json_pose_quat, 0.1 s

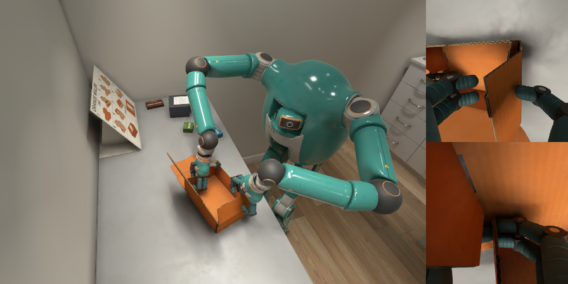R 552 -87 2, 30 1 -95, 27 96 9, 0, tips 0 -12 127, 12 4 126, -12 3 129. L 511 117 106, 4 -37 -93, 26 90 -34, 45, tips 0 32 129, 12 -31 131, -12 -30 130. Base. Camera 906 429 831, -48 -56 -68, -77 64 2
{"right": {"position": [0.552, -0.087, 0.002], "rotation": [0.152, 0.140, 0.978, 0.025], "gripper": 0.000, "thumb": [0.000, -0.012, 0.127], "index": [0.012, 0.004, 0.126], "middle": [-0.012, 0.003, 0.129]}, "left": {"position": [0.511, 0.117, 0.106], "rotation": [0.046, 0.127, 0.974, -0.182], "gripper": 0.045, "thumb": [0.000, 0.032, 0.129], "index": [0.012, -0.031, 0.131], "middle": [-0.012, -0.030, 0.130]}, "base": [0.000, 0.000, 0.000]}

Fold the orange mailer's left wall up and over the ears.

{"right": {"position": [0.552, -0.090, -0.019], "rotation": [0.147, 0.134, 0.980, 0.020], "thumb": [0.000, -0.001, 0.122], "index": [0.012, -0.004, 0.125], "middle": [-0.012, -0.004, 0.126]}, "left": {"position": [0.506, 0.075, 0.104], "rotation": [0.040, 0.108, 0.981, -0.153], "gripper": 0.042, "thumb": [0.000, 0.029, 0.129], "middle": [-0.012, -0.031, 0.131]}}
